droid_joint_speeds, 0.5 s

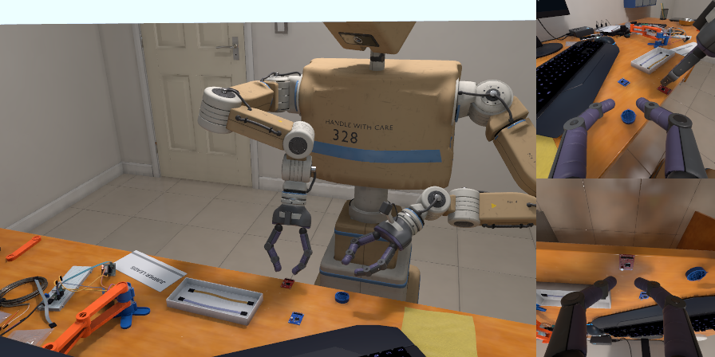R joints 100 13 -108 116 -77 -25 102, 407 -136 49, 41 1 -91, -1 100 0, 25, tips 0 -21 146, 0 20 146. L joints 41 37 -77 125 3 -46 140, 409 21 86, 64 -64 -42, -71 -71 0, 30, tips 0 23 146, 0 -23 147. Torso joints 399. Camera 1277 153 672, -86 -32 -40, -34 94 -4

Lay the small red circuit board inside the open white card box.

[0.02, -0.03, -0.02, -0.01, 0.01, 0.01, 0.04, 0.80, 0.000, 0.000, 0.000, 0.000, 0.000, 0.000, 0.00, 0.00, 0.00, 0.00, 0.00, 0.00, 0.00, 0.76, 0.000, 0.000, 0.000, 0.000, 0.000, 0.000, -0.001]
